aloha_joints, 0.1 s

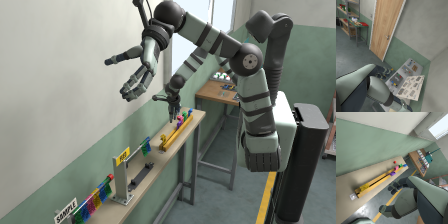R joints 143 10 17 115 50 -27 77, 438 -281 1049, 1 20 -98, -7 -98 -20, 38, tips 12 14 105, 20 65 106, 5 64 105, -8 34 55. L joints 169 -9 -14 60 75 -53 72, 441 421 1549, 79 44 -43, 60 -71 36, 81, tips 13 10 103, 18 -89 104, 3 -89 105, -11 -90 102. Torso joints 814. Base. Camera 226 963 1774, 16 -86 -48, -98 -19 1
[2.943, -0.154, -0.251, 1.052, 1.304, -0.923, 1.260, 1.00, 0.013, 0.010, 0.103, 0.018, -0.089, 0.104, 0.003, -0.089, 0.105, -0.011, -0.090, 0.102, 2.501, 0.181, 0.293, 2.003, 0.865, -0.473, 1.348, 0.47, 0.012, 0.014, 0.105, 0.020, 0.065, 0.106, 0.005, 0.064, 0.105, -0.008, 0.034, 0.055, 0.814, 0.000, 0.000, 0.000]

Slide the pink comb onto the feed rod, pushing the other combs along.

[2.943, -0.155, -0.251, 1.052, 1.304, -0.924, 1.259, 1.00, 0.013, 0.010, 0.103, 0.018, -0.089, 0.104, 0.003, -0.089, 0.105, -0.011, -0.090, 0.102, 2.492, 0.299, 0.224, 1.966, 0.890, -0.536, 1.494, 0.48, 0.012, 0.014, 0.105, 0.020, 0.064, 0.106, 0.005, 0.064, 0.105, -0.008, 0.034, 0.055, 0.813, 0.000, 0.000, 0.000]
